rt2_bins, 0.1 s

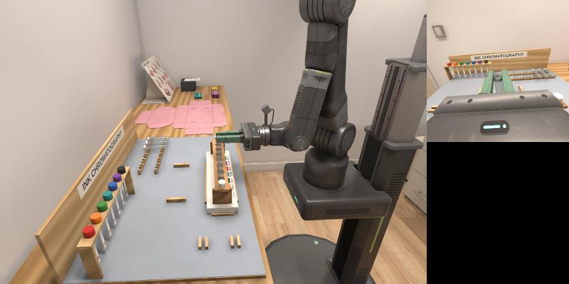R 444 52 181, 100 0 0, 0 -100 1, 18. Base. Camera 479 782 539, -2 -89 -46, -100 3 -3

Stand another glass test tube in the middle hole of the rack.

0 128 128 117 126 127 128 255 128 128 128
